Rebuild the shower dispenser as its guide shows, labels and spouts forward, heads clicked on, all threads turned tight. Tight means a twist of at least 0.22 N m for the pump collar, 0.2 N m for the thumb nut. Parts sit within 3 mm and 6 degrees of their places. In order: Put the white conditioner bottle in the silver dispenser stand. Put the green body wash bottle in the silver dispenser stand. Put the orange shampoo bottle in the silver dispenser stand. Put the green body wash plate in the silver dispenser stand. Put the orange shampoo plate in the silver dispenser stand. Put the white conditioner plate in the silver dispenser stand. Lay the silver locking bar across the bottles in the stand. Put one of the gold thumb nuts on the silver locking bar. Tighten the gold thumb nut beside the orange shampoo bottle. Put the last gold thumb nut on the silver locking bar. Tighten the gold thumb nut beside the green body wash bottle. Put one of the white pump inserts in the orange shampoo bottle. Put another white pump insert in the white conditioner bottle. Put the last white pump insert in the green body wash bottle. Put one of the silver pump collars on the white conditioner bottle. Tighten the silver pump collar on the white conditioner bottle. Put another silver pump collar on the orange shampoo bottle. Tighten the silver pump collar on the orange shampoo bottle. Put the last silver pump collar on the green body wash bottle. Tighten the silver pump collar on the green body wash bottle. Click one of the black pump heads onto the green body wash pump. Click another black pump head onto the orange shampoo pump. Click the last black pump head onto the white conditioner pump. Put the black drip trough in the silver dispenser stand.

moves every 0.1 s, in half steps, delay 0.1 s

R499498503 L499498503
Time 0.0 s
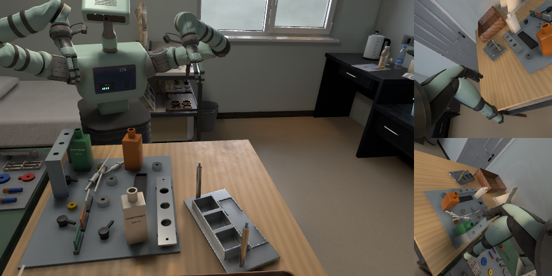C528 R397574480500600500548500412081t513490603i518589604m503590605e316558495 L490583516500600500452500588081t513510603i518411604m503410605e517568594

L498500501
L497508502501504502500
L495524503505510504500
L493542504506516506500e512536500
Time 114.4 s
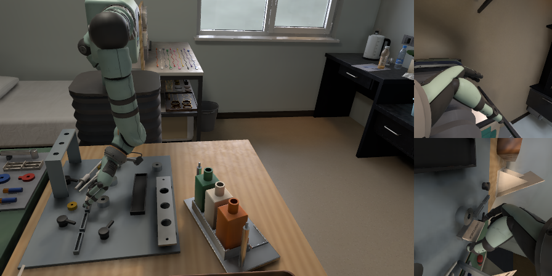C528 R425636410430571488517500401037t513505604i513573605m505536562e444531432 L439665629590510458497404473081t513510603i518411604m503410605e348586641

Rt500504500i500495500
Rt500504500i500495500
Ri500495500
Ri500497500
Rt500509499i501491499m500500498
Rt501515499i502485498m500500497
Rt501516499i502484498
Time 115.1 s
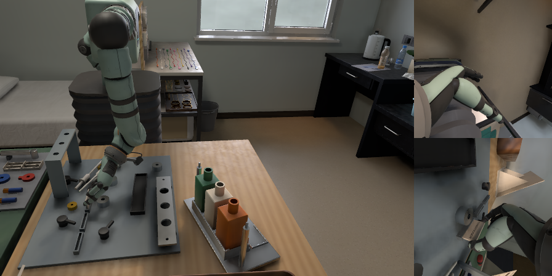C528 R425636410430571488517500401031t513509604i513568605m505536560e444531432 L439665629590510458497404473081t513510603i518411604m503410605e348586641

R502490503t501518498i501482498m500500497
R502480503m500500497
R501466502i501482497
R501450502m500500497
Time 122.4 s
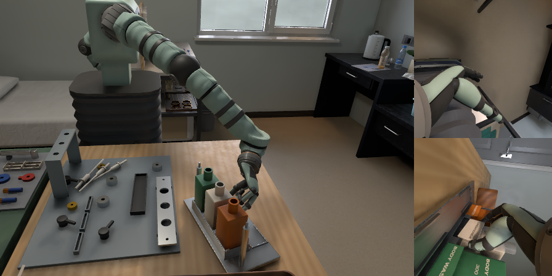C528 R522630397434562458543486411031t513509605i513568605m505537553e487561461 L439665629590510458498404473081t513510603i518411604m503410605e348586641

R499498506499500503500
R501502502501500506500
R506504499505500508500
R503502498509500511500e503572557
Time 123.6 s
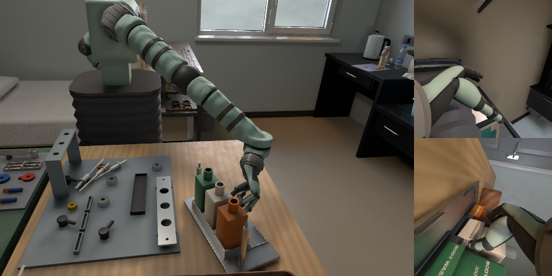C528 R523631397431560460544491411031t513509605i513568605m505537553e487566466 L439665629590510458498404473081t513510603i518411604m503410605e348586641

R500476504496502490500e499448468
R500480504497502492500
R501486502
R501490502499500498500
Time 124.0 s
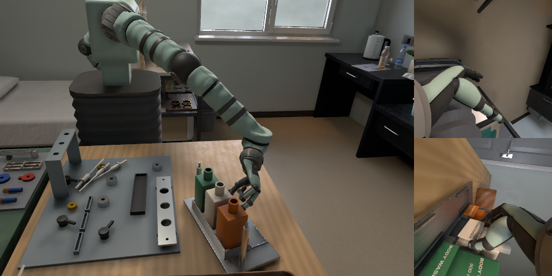C528 R523627397433563459543487411031t513509605i513568605m505537553e487558461 L439665629590510458498404473081t513510603i518411604m503410605e348586641

R501492502499500498500
R501494502499500498500
hold
hold
hold
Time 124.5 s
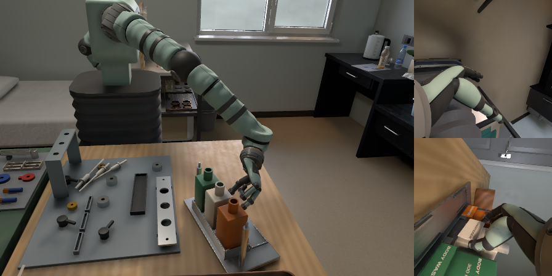C528 R524627397434563459543486411031t513509605i513568605m505537553e487557460 L439665629590510458498404473081t513510603i518411604m503410605e348586641

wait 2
R497496502 B501500500
R492496503 B503500500
R489496502 B504499500
R489496502 B506499500
R488498500 B507499500
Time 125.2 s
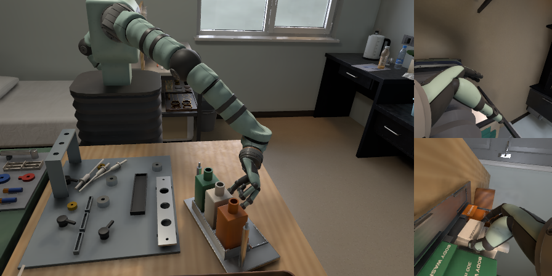C528 R523627397434563459543486411031t513509605i513568605m505537553e488555458 L441665629590510458498404473081t513510603i518411604m503410605e350586641

R487498501 B508499500
R482496502 B510498500
R478496502 B511498500
R477496500 B512498500
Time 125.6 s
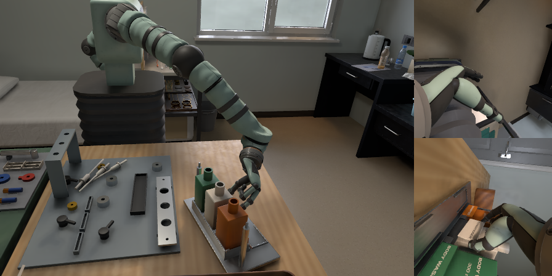C528 R523627397434563459543486411031t513509605i513568605m505537553e490551455 L445665629590510458497404473081t513510603i518411604m503410605e354586641

R475496501 B513498500
R472496501 B514498500
R472496501 B514498500
R471496502 B515498500
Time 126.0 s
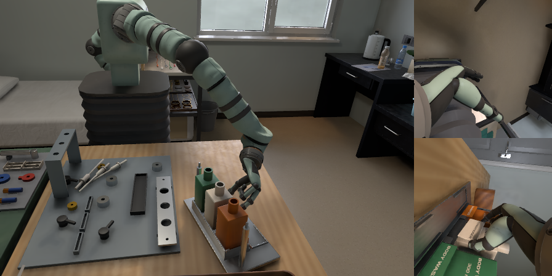C528 R523627397434563459543486411031t513509605i513568605m505537553e493547451 L451665630590510458498404473081t513510603i518411604m503410605e360586641

R468496501 B516498500
R468496501 B516498500
R471496502 B516497500
R468496501 B516497500
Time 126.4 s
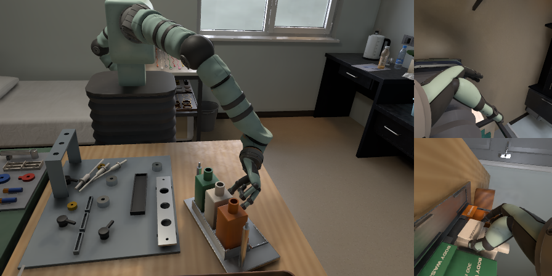C528 R523627397434563459543486411031t513509605i513568605m505537553e497543448 L458665630590510458498404473081t513510603i518411604m503410605e367586641

R467496500 B516498500
R468496501 B516498500
R468496501 B516497500
R469496503 B516497500
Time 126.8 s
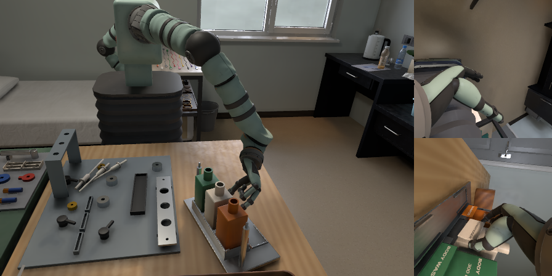C528 R524627397434563459543486411031t513509605i513568605m505537553e500540445 L465665630590510458498404473081t513510603i518411604m503410605e374586641

R471496502 B515498501
R472496501 B514498501
R472496501 B513498500
R475496501500502500500 B513498500
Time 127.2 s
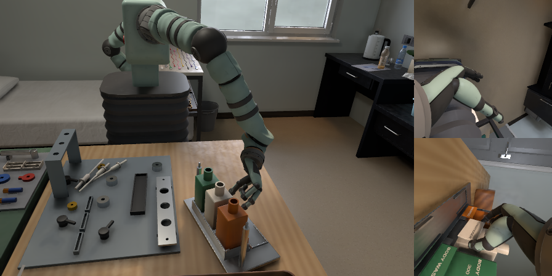C528 R524627397434563459543486411031t513509605i513568605m505537553e504538443 L471665630590510458498404473081t513510603i518411604m503410605e381586641

R477496500 B512498500
R479496501 B510499500
R482496502 B509499500
R482496502 B508499500
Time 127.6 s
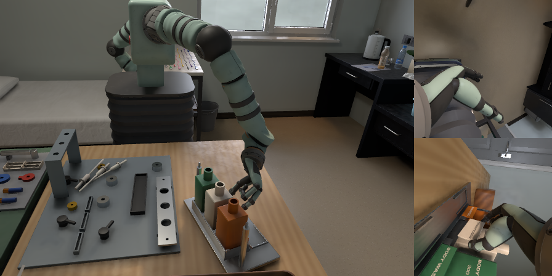C528 R524627397434563459542486411031t513509605i513568605m505537553e506537442 L476665630590510458498404473081t513510603i518411604m503410605e385586642

R485496502 B507499500
R488496503 B505499500
R492496503 B504499500
R494496501
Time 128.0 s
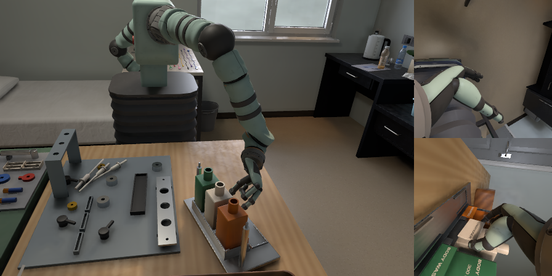C528 R524627397434563459542486410031t513509605i513568605m505537553e508536442 L479665630590510458498404473081t513510603i518411604m503410605e388586641

B501500500
hold
hold
hold
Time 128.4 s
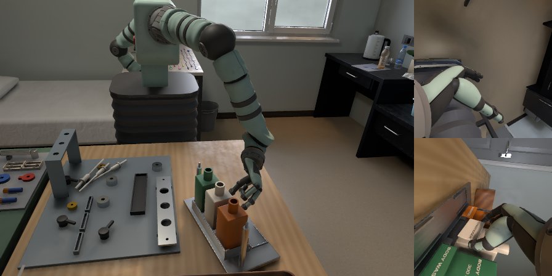C528 R524627397434563459542486410031t513509605i513568605m505537553e508536442 L479665630590510458498404473081t513510603i518411604m503410605e388586642

hold
R497502502499500503500
R493508500498498504500
R493510500498498504500
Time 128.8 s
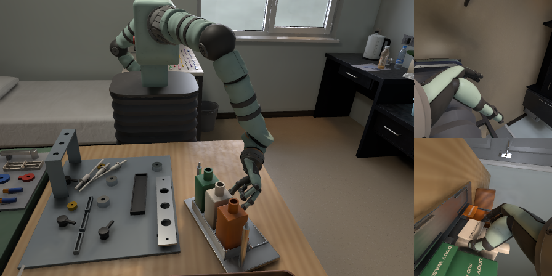C528 R523628397433562458543486411031t513509605i513568605m505537553e508537442 L479665630590510458498404473081t513510603i518411604m503410605e388586642

R496508500
R497504502498500501500
R498502504498500501500
R499502506499500503500
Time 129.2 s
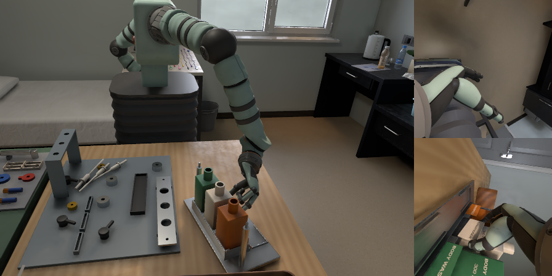C528 R522630397433560458543486411031t513509605i513568605m505537553e509539442 L479665630590510458498404473081t513510603i518411604m503410605e388586642

R500500507499502503500
R501498506500502504500
R504500502501500506500
R502504499505500508500
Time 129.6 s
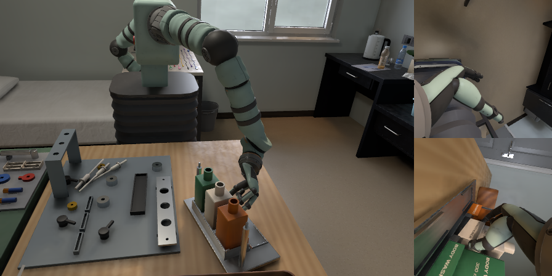C528 R522631397430558458543488411031t513509605i513568605m505537553e510540443 L479665630590510458498404473081t513510603i518411604m503410605e388586642

R501504497509500511500
R502506496511502510500
R502506496511502510500
R501506497508500505500
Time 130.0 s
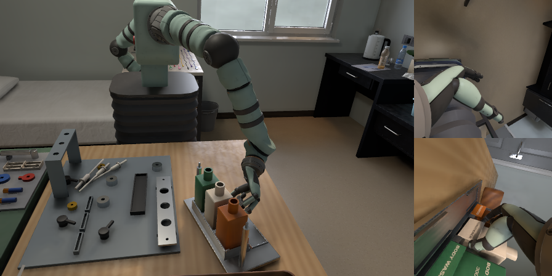C528 R522633396425555463543498410031t513509605i513568605m505537553e511542444 L479665630590510458498404473081t513510603i518411604m503410605e388586642

R500506500504500500500
R500504500505500492500
R497502499506500487500
R496502500506500487500
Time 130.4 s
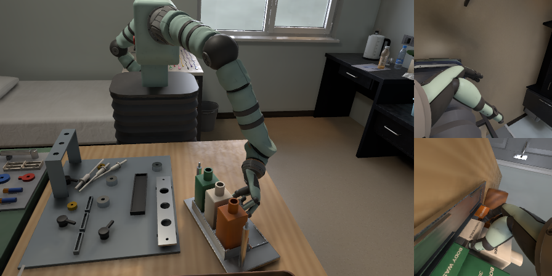C528 R522635396428560466543500410031t513509605i513568605m505537553e509542443 L479665630590510458498404473081t513510603i518411604m503410605e388586642

R497500502506500487500
R498498501
R498498501502500496500
hold
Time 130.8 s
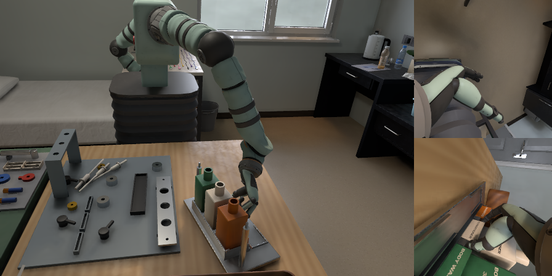C528 R522635396432566468543500410031t513509605i513568605m505537553e507540441 L479665630590510458498404473081t513510603i518411604m503410605e388586642

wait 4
Rt500509499i501491499
Rt500499500i500499500
Ri500501500
Rt500499500i500502500
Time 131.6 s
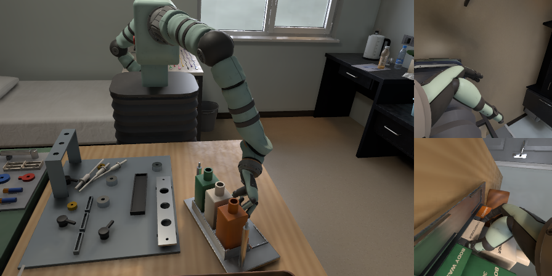C528 R522635396432566468543500410033t513507605i513569605m505537553e507540441 L479665630590510458498404473081t513510603i518411604m503410605e388586642

Rt500499500i500502500
Rt500498500i500502500
Ri500502500
R500498500t500499500i500502500
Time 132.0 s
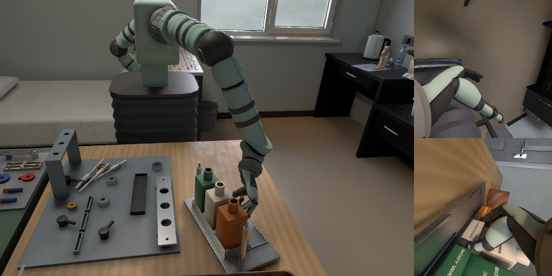C528 R522635396432566468543500410036t513506605i513570605m505537553e507540441 L479665630590510458498404473081t513510603i518411604m503410605e388586642

R500492500i500502500
R503480501i500503500
R507462503t500501500i500501500m500500502
R508444505m500499505
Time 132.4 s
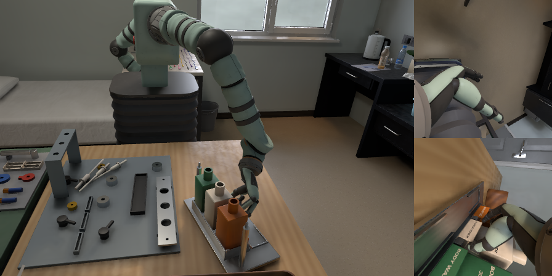C528 R523632396432566468543500410037t513505605i513573605m505537554e506537441 L479665630590510458498404473081t513510603i518411604m503410605e388586642

R505432504500502500500m500499506
R502424503500504500500m500499506
R498432501501514497500m500500504
R497450499501526497500
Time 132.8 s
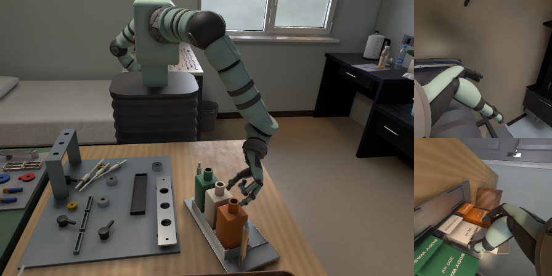C528 R523617396432567471539500408036t513506605i513573605m505536561e500527439 L479665630590510458498404473081t513510603i518411604m503410605e388586642

R499464498502534496500m500501502
R499468498501538494500
R499468498500538496500m500500501
R497468499500538496500
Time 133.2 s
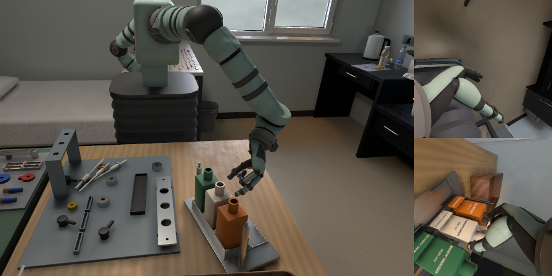C528 R522610396429570491512500401036t513506605i513573605m505537562e500526439 L479665630590510458498404473081t513510603i518411604m503410605e388586641

R497470502500536493500
R497470502499536494500
R494470499499538494500
R494472499499538494500
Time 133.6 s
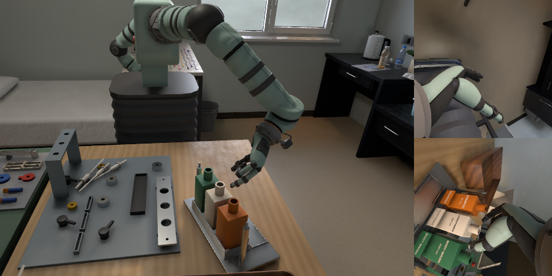C528 R521604396434574511484500401036t513506605i513573605m505537563e500525439 L479665630590510458498404473081t513510603i518411604m503410605e388586642

R493476500498536497500
R489480502498536497500
R486486504497536495500
R482490504497536495500
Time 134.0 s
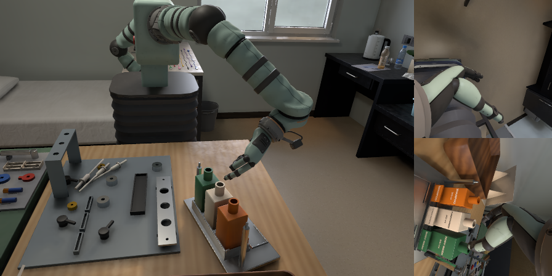C528 R519601397442577528457500410036t513506605i513573605m505536563e501526439 L479665630590510458498404473081t513510603i518411604m503410605e388586642

R480494505497536495500
R480494505497538495500
R480496505495538496500
R480496505495536496500
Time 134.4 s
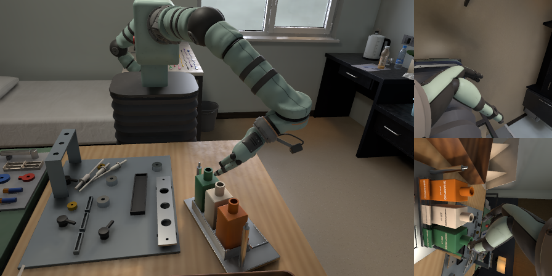C528 R515600398455580540433500426036t513506605i513573605m505536563e501527439 L479665630590510458498404473081t513510603i518411604m503410605e388586642

R480496505495536496500
R480496505495536496500
R478496507495536496500
R478496507493538497500
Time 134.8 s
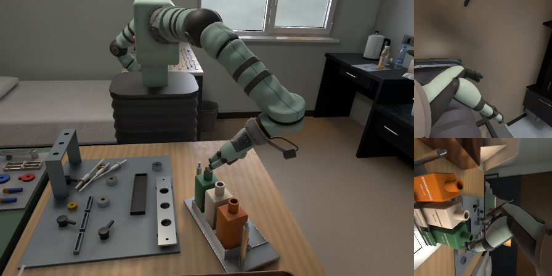C528 R511600399470583548415500447036t513506605i513573605m505536563e499528438 L479665630590510458498404473081t513510603i518411604m503410605e388586642

R481496507493538497500
R481496507494536499500
R479496508494536499500
R479496508494536499500
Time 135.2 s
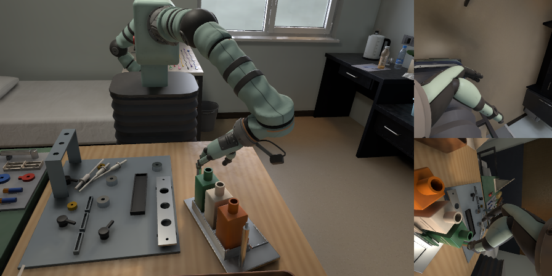C528 R507600400486585550404500473036t513506605i513573605m505536563e496528437 L479665630590510458498404473081t513510603i518411604m503410605e388586642

R479496508494536499500
R478496507494538499500
R479496508493538500500
R480496510493536500500
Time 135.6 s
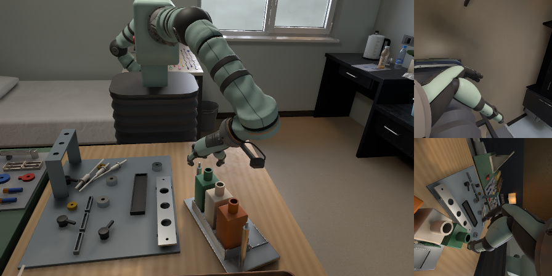C528 R503601401501588548400500502036t513506605i513573605m505536563e492526436 L479665630590510458498404473081t513510603i518411604m503410605e388586642

R482496509494536501500
R482496509494536501500
R479496508494538501500
R479496508494538501500
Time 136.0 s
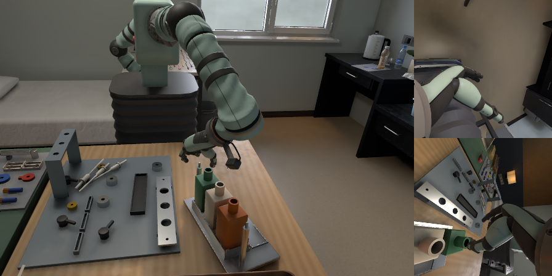C528 R499601402513590542404500530036t513506605i513573605m505536563e487524435 L479665630590510458498404473081t513510603i518411604m503410605e388586642

R485496507497528502500
R494496506498512501500
hold
hold
